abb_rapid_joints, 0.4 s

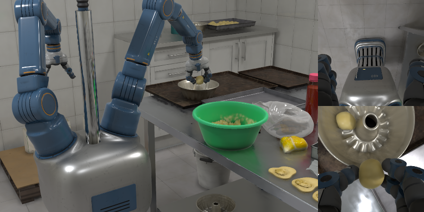R joints 32 6 -36 104 -5 33 53, 222 -640 124, 15 -29 -94, -48 -86 19, 31, tips 0 -29 116, 16 25 117, -15 25 117. L joints -49 36 -24 90 -4 66 120, 447 -30 177, 0 0 -100, 0 -100 0, 115, tips 0 72 116, 15 -71 117, -15 -71 117. Torso joints 94. Camera -1323 494 638, 82 -48 -32, -51 -86 -2
T_ROB_R: MoveAbsJ [31.5,6.2,-35.6,103.9,-4.9,33.5,53.4], vmax, fine, tool0;
T_ROB_R: g_MoveTo 31.1;
T_ROB_R: Set_thumb [0.0,-28.5,116.0];
T_ROB_R: Set_index [15.6,25.4,117.1];
T_ROB_R: Set_middle [-15.1,25.1,117.0];
T_ROB_L: MoveAbsJ [-48.5,35.9,-24.0,89.8,-4.2,66.2,119.5], vmax, fine, tool0;
T_ROB_L: g_MoveTo 114.6;
T_ROB_L: Set_thumb [0.0,72.0,115.6];
T_ROB_L: Set_index [15.2,-70.6,117.3];
T_ROB_L: Set_middle [-15.2,-70.6,117.3];
Set_torso [93.6];

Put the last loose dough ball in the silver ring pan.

T_ROB_R: MoveAbsJ [27.2,18.6,-38.8,91.8,-4.4,28.2,74.8], vmax, fine, tool0;
T_ROB_R: g_MoveTo 30.3;
T_ROB_R: Set_thumb [0.0,-27.5,115.8];
T_ROB_R: Set_index [14.8,24.5,116.6];
T_ROB_R: Set_middle [-14.8,24.4,116.8];
T_ROB_L: MoveAbsJ [-48.5,36.0,-24.0,89.8,-4.2,66.3,119.5], vmax, fine, tool0;
